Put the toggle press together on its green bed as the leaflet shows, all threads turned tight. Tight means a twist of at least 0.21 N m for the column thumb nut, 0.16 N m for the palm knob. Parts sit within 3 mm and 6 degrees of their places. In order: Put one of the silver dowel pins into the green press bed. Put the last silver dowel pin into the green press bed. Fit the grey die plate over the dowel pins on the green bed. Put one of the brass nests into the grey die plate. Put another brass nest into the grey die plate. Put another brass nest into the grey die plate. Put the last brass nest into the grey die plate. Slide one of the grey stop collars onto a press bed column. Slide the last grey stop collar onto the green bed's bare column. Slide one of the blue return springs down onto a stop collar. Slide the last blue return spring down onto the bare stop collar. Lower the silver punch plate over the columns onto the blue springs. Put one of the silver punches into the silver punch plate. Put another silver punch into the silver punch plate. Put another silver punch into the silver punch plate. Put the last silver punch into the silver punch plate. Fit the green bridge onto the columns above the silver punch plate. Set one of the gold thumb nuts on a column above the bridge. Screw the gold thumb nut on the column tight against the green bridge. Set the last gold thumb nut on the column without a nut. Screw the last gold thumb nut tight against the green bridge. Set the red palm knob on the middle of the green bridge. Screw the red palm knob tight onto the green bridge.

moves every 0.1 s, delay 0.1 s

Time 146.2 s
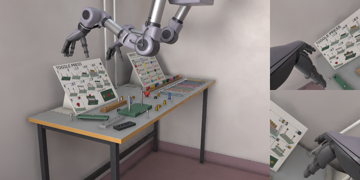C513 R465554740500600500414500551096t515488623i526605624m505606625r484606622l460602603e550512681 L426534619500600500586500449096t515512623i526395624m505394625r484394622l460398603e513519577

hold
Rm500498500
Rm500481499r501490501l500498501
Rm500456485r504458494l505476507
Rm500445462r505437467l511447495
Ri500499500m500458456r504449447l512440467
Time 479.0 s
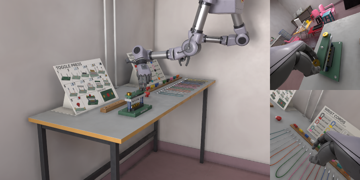C513 R594572803497599487403500525014t515527625i522567626m505543574r489540566l473538559e690520764 L509586660500600500477500597023t515473624i522434625m505435625r489460566l473462559e580528661

L501501499500503500500t501495499i500503499m500502499
L501501500500503500500t502482495i499507498m500507497r500500497l500500498
L501501501500505500500t503470489i499511495m500511494
L501501500500511500500t503470488i499513495m500512494r500500497l500500497
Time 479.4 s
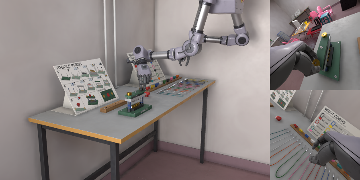C513 R594572803497599487403500525014t515527625i522567626m505543574r489540566l473538559e690520764 L509586660500600500481500598021t515472624i522437625m505436625r489460565l473462559e581528661

L501501499500520500500t502471489i499515495m500514494r500500497
L501501499500534500500l500500498
L501501499500547500500r500500497l500500498
L501501499500553500500t502473490i499512496m500513495r500500497l500500498
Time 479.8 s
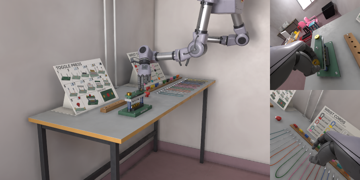C513 R594572804497599487403500525014t515527625i522567626m505543574r489540566l473538559e690520764 L509586661500600500519499598018t515470624i522438625m505437625r489460561l473462555e588530659

L500501499500554501500t502474490m500512495l500499498
L500501499500554501500t501475491i499511496m500511495r500499497l500499498
L500501499500555501500t501476492i499510497m500511496l500499498
L500501499500554500500t501477492m500510496l500499498
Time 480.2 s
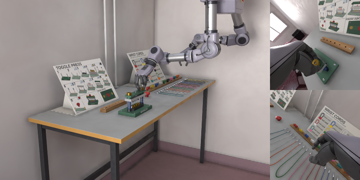C513 R594572804497599487403500525014t515527625i522567626m505543574r489540566l473538559e690520764 L509587661501600500577499564018t515471624i522438625m505437625r488460558l473461553e604530647

L500501499500555500500r500499499
L500501499501554501500t501479493i499508497m500509496l500499499
L500501499501554501500r500498499
L499501499501555500500t500478493i499509497
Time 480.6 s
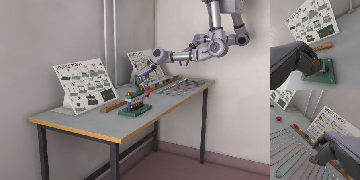C513 R594572803497599487403500525014t515527625i522567626m505543574r489540566l473538559e690520764 L509586661501600499600499490018t516471624i522438625m505437625r488458556l472460551e608527628

L499501499501555500500t499476492i499511497m500510496
L499501500501554500500t499474491i499512497m500511496
L499501500501553500500t499474490
L499500500501543500500t498474490i499512496
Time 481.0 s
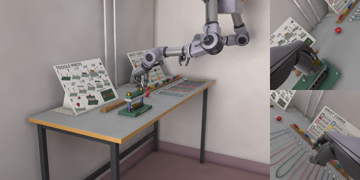C513 R594573803497599487403500525014t515527625i522567626m505543574r489540566l473538559e690520764 L509586661500600499556499417018t518471624i522437625m505438625r488457555l472460551e595519609

L500501500501532500500t496475491i499511496m500509496
L500501501501527500500t493479493i499510497m500507497
L499500501500526499500t493480493
L499500501500525499500t492480493
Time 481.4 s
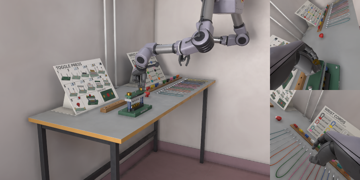C513 R594572803497599487403500525014t515527625i522567626m505543574r489540566l473538559e690520764 L509586660500600500514500401018t520470624i522436625m505438625r488457555l472460551e583516606

L499500501501525500500t492479493
L501501501501525500500
L501501501500525499500t499480493i499512496m500506497
L502501501500525499500
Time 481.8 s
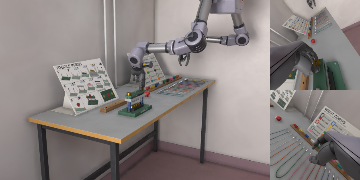C513 R594572803497599487403500525014t515527625i522567626m505543574r489540566l473538559e690520764 L509586660499600500479500402019t514471624i522435626m505439625r488457555l472460551e575517611

L502501501500525499500
L504500500500525499500t502481494i499515495m500505498
L504500500500523499500
L505500499499515499500t504481494m500502499
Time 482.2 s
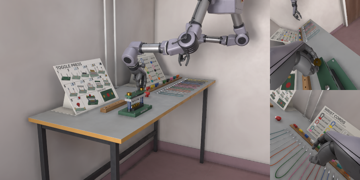C513 R594572804496599487403500525014t515527625i522567626m505543574r489540566l473538559e690520764 L508586661499600501447500415015t511469623i522435625m505443623r488457555l472460551e568519619

L505500499
hold
L505500498500501499500t503482495i499514496m500501500
hold
hold
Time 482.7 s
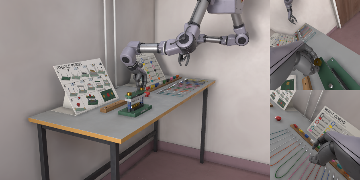C513 R594572804496599487403500525014t515527625i522567626m505543574r489540566l473538559e690520764 L508586661499600500440500420016t512470624i522436625m505442624r488457555l472460551e566519623

L505500498500500499500t502487496i499510497m500500499
L505500497499499499500t501495499i500503499m500500499
L504500498499498499500t500500499i500499500m500501500
L503500498500497499500t501500500m500501500
